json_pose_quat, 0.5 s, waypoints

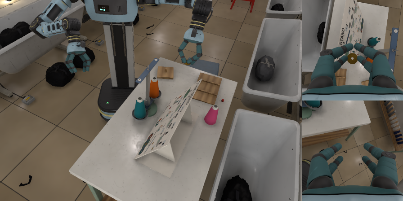R 543 -107 251, 63 17 -76, 63 -69 36, 50, tips 18 -33 131, 19 33 131, -19 33 131, -19 -33 131. L 621 412 389, 51 -18 -84, -30 -95 2, 1, tips 19 11 128, 19 -6 126, -19 -20 131, -19 20 131. Base. Camera 1357 250 942, -67 1 -74, -2 100 3
{"right": {"position": [0.543, -0.107, 0.251], "rotation": [0.057, 0.852, 0.392, 0.341], "gripper": 0.050, "thumb": [0.018, -0.033, 0.131], "index": [0.019, 0.033, 0.131], "middle": [-0.019, 0.033, 0.131], "ring": [-0.019, -0.033, 0.131]}, "left": {"position": [0.621, 0.412, 0.389], "rotation": [0.053, 0.949, -0.142, 0.276], "gripper": 0.001, "thumb": [0.019, 0.011, 0.128], "index": [0.019, -0.006, 0.126], "middle": [-0.019, -0.020, 0.131], "ring": [-0.019, 0.020, 0.131]}, "base": [0.000, 0.000, 0.000]}

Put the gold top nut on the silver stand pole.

{"right": {"position": [0.543, -0.108, 0.251], "rotation": [0.057, 0.852, 0.392, 0.342], "middle": [-0.019, 0.034, 0.131], "ring": [-0.019, -0.034, 0.131]}, "left": {"position": [0.599, 0.259, 0.399], "rotation": [0.106, 0.902, -0.286, 0.307], "gripper": 0.000, "middle": [-0.019, -0.005, 0.125], "ring": [-0.019, 0.005, 0.125]}}
